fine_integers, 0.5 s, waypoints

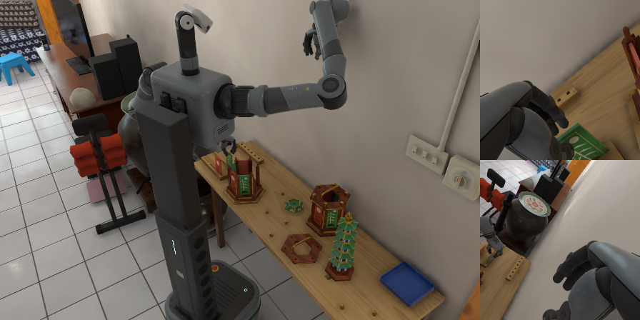R 519 -222 750, 1 -1 -100, 40 92 0, 38, tips 17 20 123, 26 74 125, 6 74 124, -13 40 67. L 430 202 131, 4 -1 -100, -95 31 -4, 20, tips 16 -28 124, 25 -65 125, 6 -65 124, -13 -40 67. Base. Camera -812 -994 1345, 60 54 -59, 65 -76 -4
51938,-22186,75042,6426,30669,-77,3800,1710,1957,12319,2600,7404,12454,560,7411,12413,-1310,4016,6672,42977,20205,13114,-18265,25213,-506,2022,1647,-2840,12388,2516,-6520,12483,560,-6504,12443,-1310,-4020,6676,0,0,0

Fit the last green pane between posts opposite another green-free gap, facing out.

51958,-22180,75029,6428,30672,-75,3824,1728,2003,12322,2645,7419,12452,560,7332,12408,-1327,4005,6623,42974,20191,12552,-18254,25205,-517,1334,1647,-3440,12388,2516,-6020,12483,560,-6104,12443,-1320,-4029,6627,-7,2,-3
